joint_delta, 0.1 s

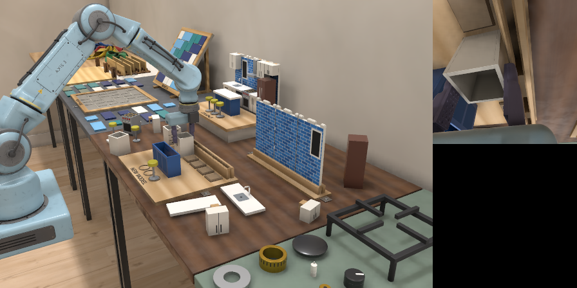R joints -19 43 -18 91 1 57 70, 615 73 72, -1 0 -100, 100 -1 -1, 49. Torso joints 527. Base. Camera 88 -1099 568, 44 82 -38, 88 -48 -2

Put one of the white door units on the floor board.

R500500500501501498500510
